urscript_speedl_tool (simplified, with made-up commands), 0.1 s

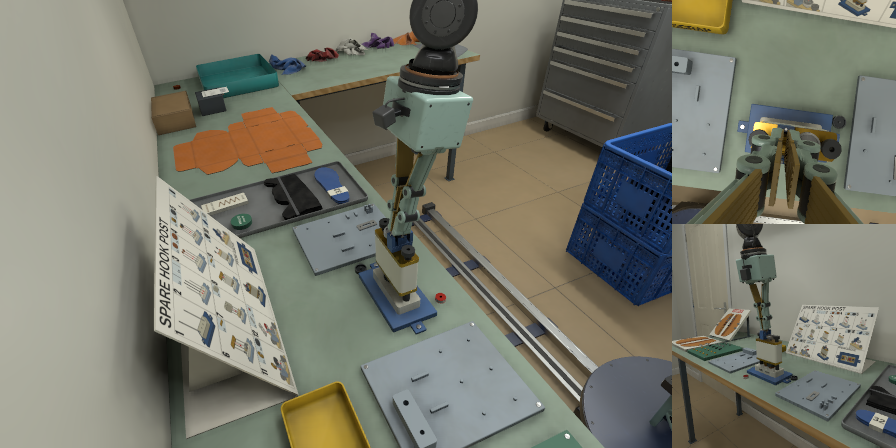R 80 447 573, -16 98 -6, -36 0 93, 4. Base. Camera 647, -5 61 79, 100 8 0

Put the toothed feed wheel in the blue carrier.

speedl(in_tool([-0.007, 0.004, 0.024, 0.00, 0.00, 0.00]), a=5)
rq_move(255)
set_base([0.000, 0.000, 0.00])
